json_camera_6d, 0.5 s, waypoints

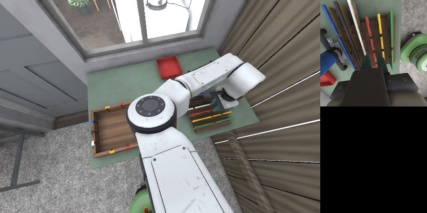R 270 0 580, 0 38 92, 24 90 -37, 22. Base. Head 27 67. Camera 645, 0 -38 -92
{"arm": {"position": [0.270, 0.000, 0.580], "rotation": [0.971, -0.222, 0.091, 0.240, 0.897, -0.372], "gripper": 0.022}, "base": [0.000, 0.000, 0.000], "head": [0.465, 1.176]}

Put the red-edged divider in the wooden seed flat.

{"arm": {"position": [0.266, 0.020, 0.627], "rotation": [0.970, -0.224, 0.090, 0.241, 0.897, -0.370], "gripper": 0.022}, "base": [0.000, 0.000, 0.000], "head": [0.462, 1.176]}
